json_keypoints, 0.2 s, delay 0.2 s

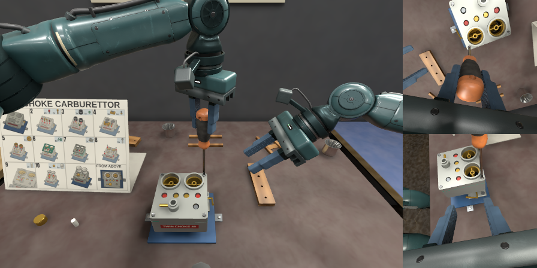R 415 -118 219, 1 72 -70, 100 0 1, 43. L 452 -6 290, 0 0 -100, 56 83 0, 31. Base. Head 0 37. Camera 117 0 518, 80 0 -60, 0 -100 0
{"right": {"points": [414.7, -203.9, 302.5, 383.8, -118.0, 218.5, 447.0, -118.0, 219.0]}, "left": {"points": [452.5, -6.4, 410.5, 466.4, 14.5, 290.4, 437.7, -27.3, 290.5]}, "base": [0.0, 0.0, 0.000], "head": [-0.002, 0.646]}

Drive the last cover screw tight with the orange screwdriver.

{"right": {"points": [414.5, -203.8, 302.7, 383.6, -117.9, 218.7, 446.8, -117.8, 219.2]}, "left": {"points": [450.9, -5.6, 414.1, 449.2, 4.0, 294.1, 452.1, -15.7, 294.1]}, "base": [-0.1, 0.2, 0.000]}
